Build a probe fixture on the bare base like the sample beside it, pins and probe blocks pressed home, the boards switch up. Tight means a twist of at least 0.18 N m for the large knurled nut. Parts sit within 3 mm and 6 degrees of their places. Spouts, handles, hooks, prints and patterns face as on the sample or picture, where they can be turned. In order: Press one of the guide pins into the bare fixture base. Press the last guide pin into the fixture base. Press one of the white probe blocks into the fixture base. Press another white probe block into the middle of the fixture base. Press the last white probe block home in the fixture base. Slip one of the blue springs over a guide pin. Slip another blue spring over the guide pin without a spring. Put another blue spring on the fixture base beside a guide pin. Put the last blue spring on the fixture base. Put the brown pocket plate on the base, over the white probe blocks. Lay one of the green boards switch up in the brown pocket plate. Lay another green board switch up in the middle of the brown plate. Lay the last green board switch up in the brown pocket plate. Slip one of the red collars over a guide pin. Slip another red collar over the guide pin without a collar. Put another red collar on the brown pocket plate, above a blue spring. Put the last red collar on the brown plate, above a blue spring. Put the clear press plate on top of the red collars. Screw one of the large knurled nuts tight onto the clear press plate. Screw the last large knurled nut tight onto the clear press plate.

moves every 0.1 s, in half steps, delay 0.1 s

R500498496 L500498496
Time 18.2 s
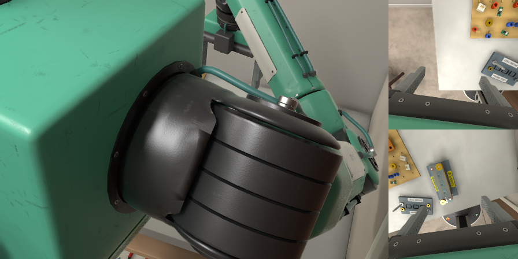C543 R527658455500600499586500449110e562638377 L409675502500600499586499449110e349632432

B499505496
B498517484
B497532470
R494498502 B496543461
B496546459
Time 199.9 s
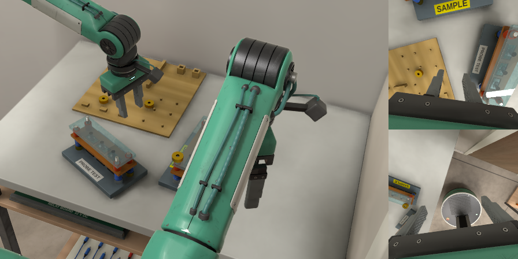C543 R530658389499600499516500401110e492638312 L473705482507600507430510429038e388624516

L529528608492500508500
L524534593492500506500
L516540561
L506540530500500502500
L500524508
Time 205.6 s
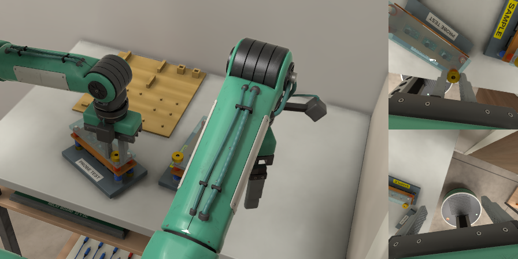C543 R530658389499600499516500401110e492638312 L469706443500600500594500467024e383662478

L498500498500616500500
L500500498500618500500
L500500498500620502500
L500500498502620502500
L500500498502620500500
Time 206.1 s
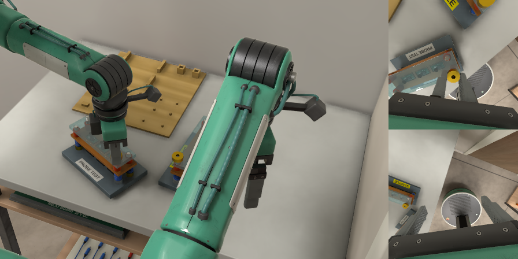C543 R529658389499600499516499401110e492638312 L468706443500600499523499403024e391650496

L500500498500618500500
L500500496500620500500
L500500496502620500500
L500500496502620500500
L500500496500620502500
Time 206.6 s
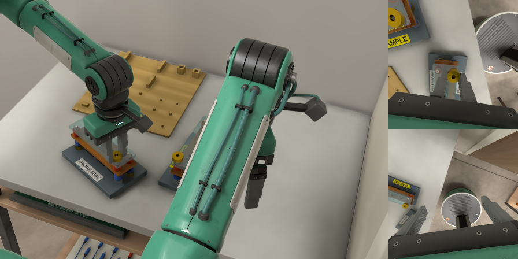C543 R530658389499600499516499401110e492638312 L468706444500600500417500445024e400638506

L500500494500618502500
L500500494500620500500
L498500494500620500500
L498500494500620500500
L498500494500620502500
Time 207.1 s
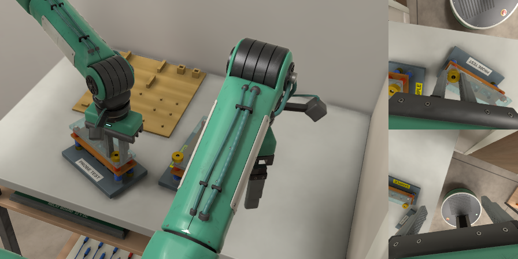C543 R530658389499600499516499401110e492638312 L469706444500600500413499549024e408630511

L498500494502618502500
L496500494502620500500
L496500494500620502500
L496500494500618502500
L496500496502610502500
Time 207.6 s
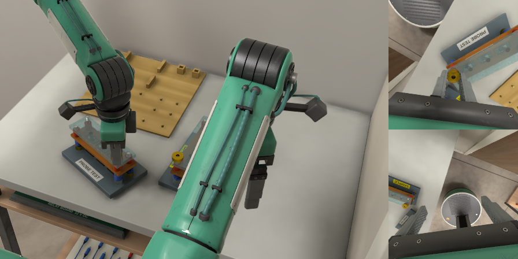C543 R530658388499600499516500401110e492638312 L469706444500600501493499600024e415623514

L496500496502570502500
hold
L496500498500504500500
hold
hold
L496500498500500502517
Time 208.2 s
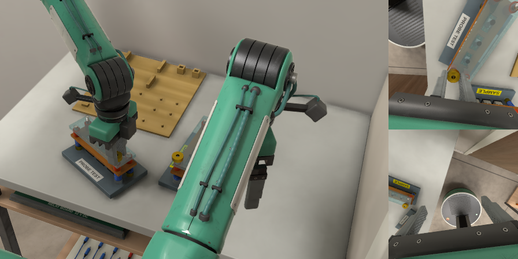C543 R530658388499600499516500401110e492638312 L469706444500600501545499589024e417620515

hold
hold
hold
L500496496502490498500
L498496498502450498500
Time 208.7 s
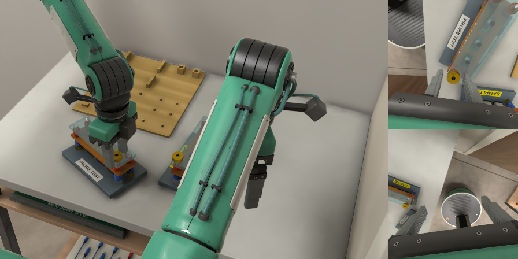C543 R529658389499600499516500401110e492638312 L469706444500600501545500590041e417621515

L498496500500408500500
L498498500500386500500
L498498500500382498500
L498498498500382498500
L498498498500382498500
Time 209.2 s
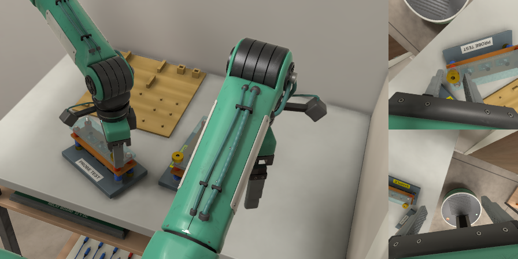C543 R530658389499600499516500401110e492638312 L468706444500600501458499591041e413625514

L498498498500382500500
L498498498500382500500
L498498498500382498500
L496498498500382498500
L496498498500382500500
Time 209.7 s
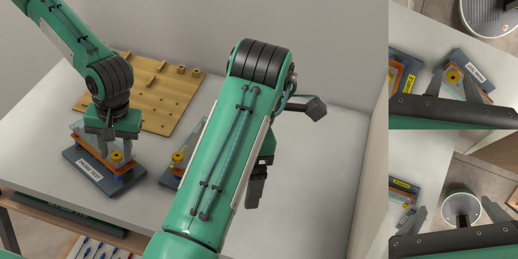C543 R530658388499600499516500401110e492638312 L468706444499600500400499504041e407631511

L498500496500382500500
L498500496500382500500
L498498498500382498500
L498498496500382498500
L498498498500382500500
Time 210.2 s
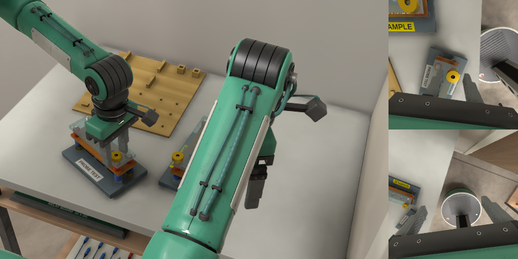C543 R530658388499600499516500401110e492638312 L468706444500600499442499419041e399640505

L500498496500380500500
L500500496500382500500
L498500496500382500500
L498498498502382500500
L500498498502382498500
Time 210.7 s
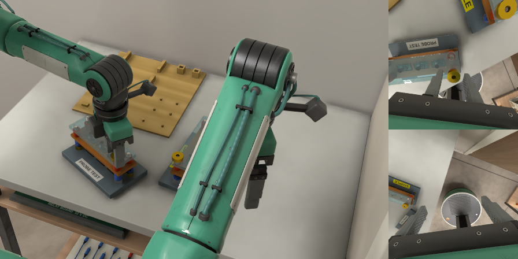C543 R530658388499600499516500401110e492638312 L468706443500600499556500417041e389651494

L500498498500382498500
L500498498500382498500
L500498498500382500500
L500498498502382500500
L500500498502382500500
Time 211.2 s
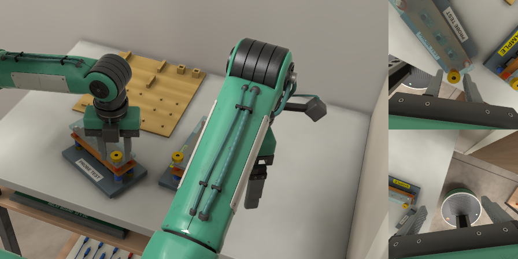C543 R530658388499600499516500401110e492638312 L468706444500600499599500512041e380665472

L500500498502382498500
L500498498502390498494e500526392
L498498496502432500500
L500498498502476500500
L500498500500498498494
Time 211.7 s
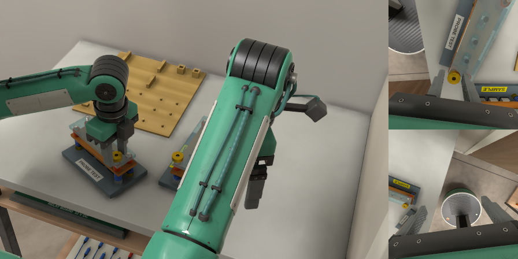C543 R530658388499600500516500401110e492638312 L468706443500600500555500583035e378673445

hold
L498498498500500500494
hold
L498498498500500500494
hold
hold
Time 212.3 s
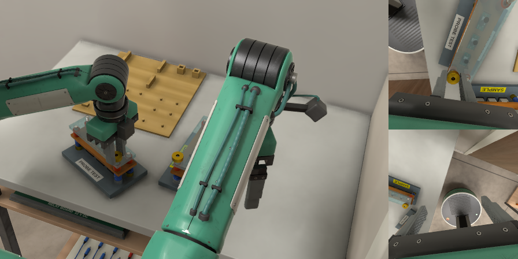C543 R530658388499600499516500401110e492638312 L469706444500600500555500583024e378673444

L500498498500510500500
L500498496500550500500
L500498496502592500500e506478598
L498498496500614500500
L498498496500618500504
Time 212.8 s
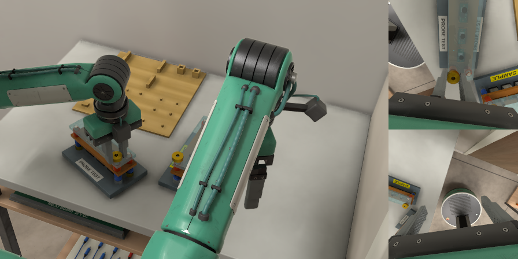C543 R529658389499600499516500401110e492638312 L469706443500600500587499550024e378671455

L498498496500618500500
L496498496502620502500e530452604
L496498496502620502500
L496498496500618502500
L496498496500616502500
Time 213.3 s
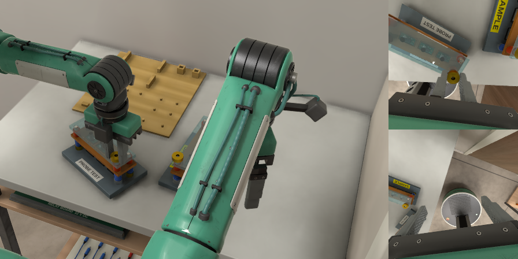C543 R530658389499600499516499401110e492638312 L469706443501600500583499445024e384659483

L494498498502618502500
L494498498502618502500
L494498498502618502500
L494498500502618502500
L496498500502618502500
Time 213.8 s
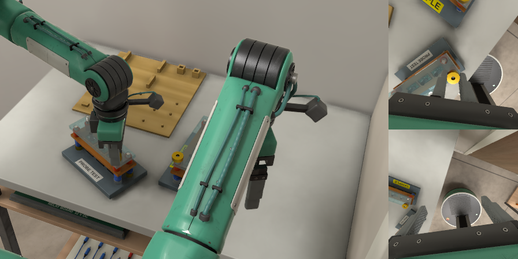C543 R530658388499600499516500401110e492638312 L468706443500600499489499401024e393646500

L496498500504618502500
L496498502504618502500
L496498502502618500500
L498498502502618500500
L498498502504618500500
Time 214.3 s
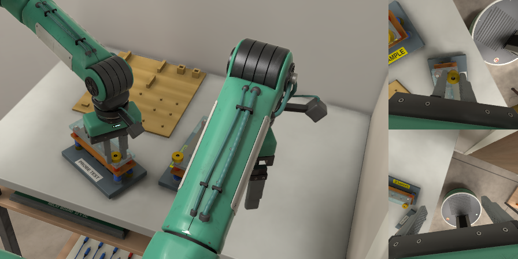C543 R530658388499600499516500401110e492638312 L468706443499600499411499454024e402635508

L498498502504618500500
L500498502504618500500
L500498502502618500500
L500498502502620500500
L500498502504618500500
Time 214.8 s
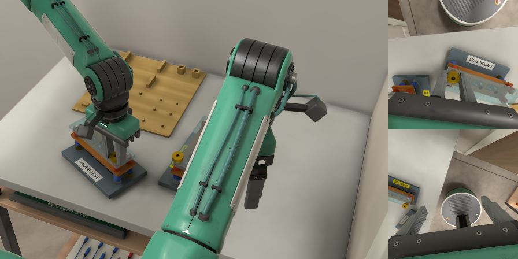C543 R530658388499600499516500401110e492638312 L468706443499600500426500567024e410628512

L502498502504618500500
L502498502502618500500
L502498500502618500500
L502498500502610500500
L502498500502570500500
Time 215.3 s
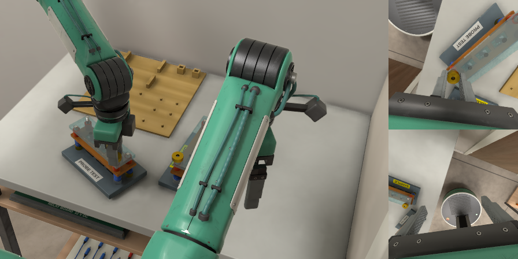C543 R530658388499600499516500401110e492638312 L468706444499600500525500597024e416622515

hold
hold
hold
L502498500502500498517
hold
L502498500502500500500
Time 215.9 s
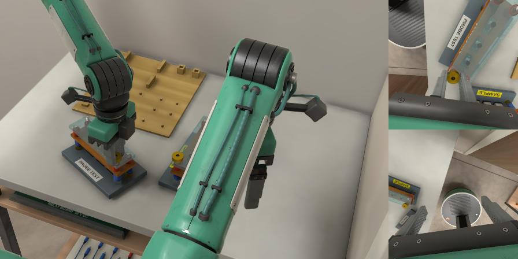C543 R530658388499600499516500401110e492638312 L468706444500600500545500589024e417620515

hold
L500496494502474500500
L498496496500426498500
L498498498500394498500
L498498500500382498500
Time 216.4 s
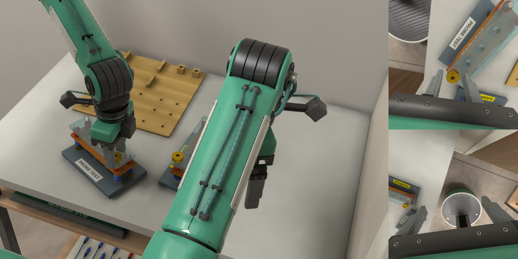C543 R530658388499600499516500401110e492638312 L468706444500600501522499598041e416621515

L500498498500382498500
L498498498500382500500
L498498498500382500500
L498498498500380498500
L498498498500382498500
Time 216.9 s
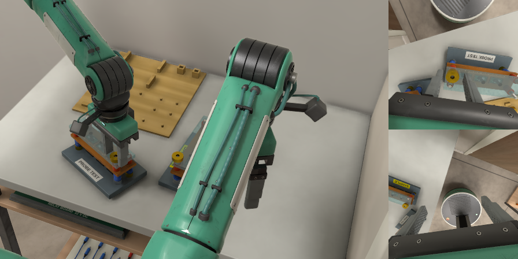C543 R530658389499600499516500401110e492638312 L468706444499600500423499564041e410627512

L496498498500382500500
L498498496500382500500
L498498496500382500500
L498500496500382500500
L498500498500382498500
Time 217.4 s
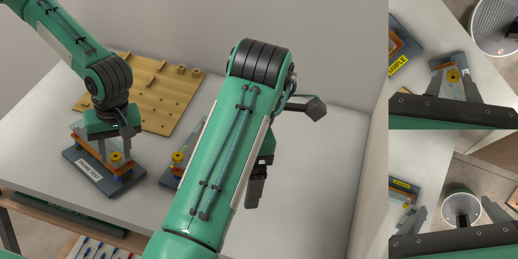C543 R530658389499600499516500401110e492638312 L468706444499600500408499461041e403635508

L498498498500382498500
L498498498500382500500
L498498496500382500500
L500498496500382500500
L500498496500382500500
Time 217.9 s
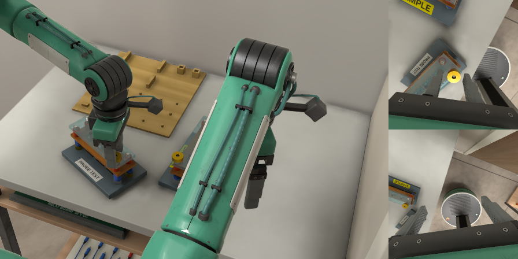C543 R529658389499600499516500401110e492638312 L468706444500600499483499402041e394644501

L498500498502382500500
L498500498502382498500
L500498498500384498500
L500498498500384498500
L500498498500382500500
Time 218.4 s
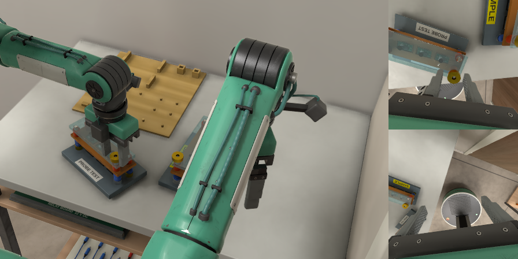C543 R530658388499600499516500401110e492638312 L468706443500600500580500440041e385657485

L500498498500380500500
L500498498502382500500
L498498498502382498500
L498498498502384498500e495534388
L500498498502410500494
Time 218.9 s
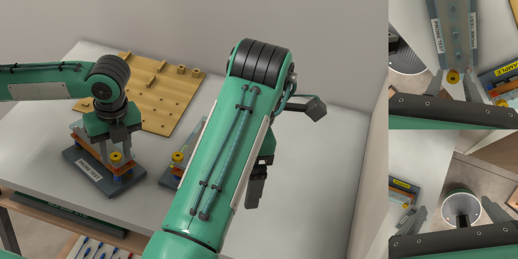C543 R530658388499600499516500401110e492638312 L468706443500600500584500554041e378670457

L500498498502454500500
hold
L500500500500500500494
L500498498500502500500
L498498498500502498494
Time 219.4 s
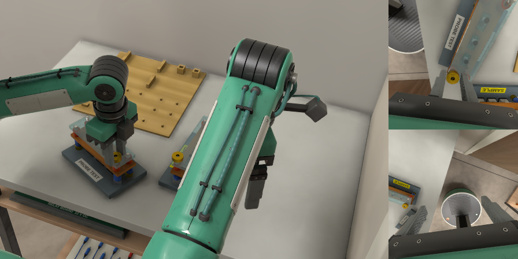C543 R530658388499600499516500401110e492638312 L468706443500600501555500584029e378673445

L498498498
L498498498500500500494
hold
hold
L498498498500528500500
L500498498502574500500e505482582
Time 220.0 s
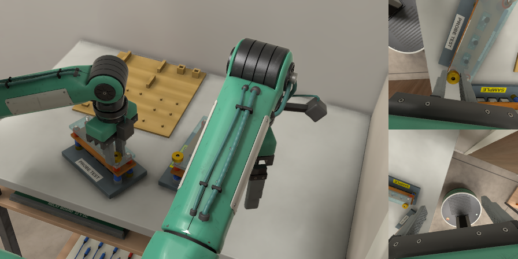C543 R530658388499600499516500401110e492638312 L468706443500600500555500583024e377673445

L498498498502606500500
L498498498500618500504
L498498498500618502500e523458611
L496498498500618502500
L496498498502618502500
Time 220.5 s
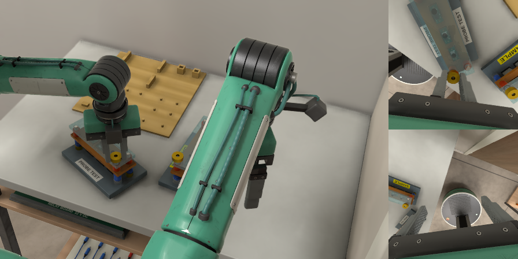C543 R530658389499600499516500401110e492638312 L468706443501600500598499519024e380665471

L496498498502618502500
L496498498502618502500
L494498498502618502500
L494498498502620502500
L494498498502620502500
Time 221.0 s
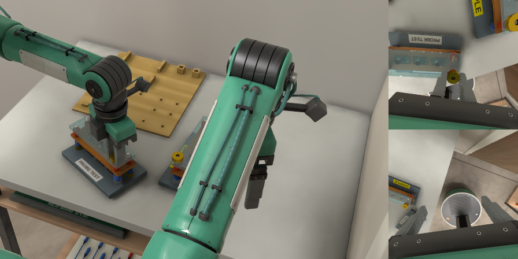C543 R530658389499600499516500401110e492638312 L468706443501600499553499415024e388652493

L494498498502618502500
L494498500502618502500
L494498500504618502500
L496498500504618502500
L496498500502618502500
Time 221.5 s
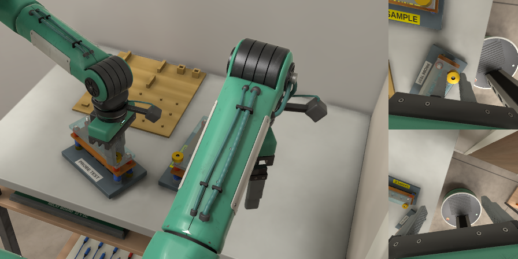C543 R530658388499600499516500401110e492638312 L468706443500600499448499415024e398640505

L496498500502618502500
L496498502502618502500
L496498502502620500500
L498498502502620500500
L498498502504618500500
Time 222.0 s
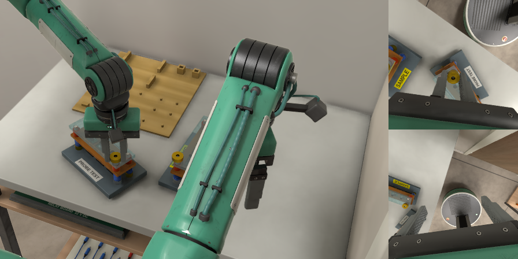C543 R530658388499600499516500401110e492638312 L468707443499600499400499507024e406631511

L498498500504618500500
L498498500502620500500
L500498500502620502500
L500498500502618502500
L500498500502618500500
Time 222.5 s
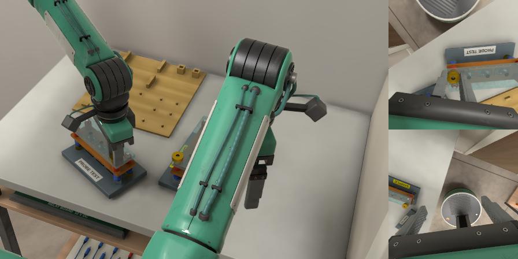C543 R530658388499600499516500401110e492638312 L468707444500600500452500588024e413625514

L500498500502618500500
L500498500502594500500
L500498498502546500500
hold
hold
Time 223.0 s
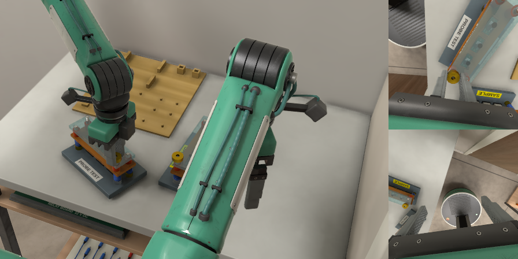C543 R530658388499600499516500401110e492638312 L468707444499600500544500590024e417620515

L500498498502500498517
hold
hold
hold
L498498498502492500500
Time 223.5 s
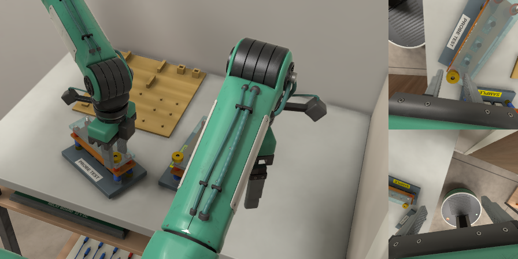C543 R530658389499600499516500401110e492638312 L468707444500600501545499589041e418620515

L498498498500452500500
L498498498500408500500
L498498498500386500500
L498498498500382498500
L498498500500380498500
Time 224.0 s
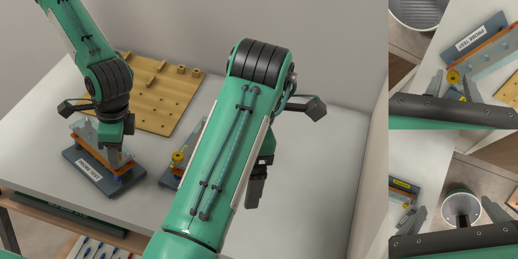C543 R530658389499600499516500401110e492638312 L468707444499600501490499600041e415623514

L498498498500380498500
L498498498500382500500
L498498498500382500500
L498498498500382500500
L498498498500382498500
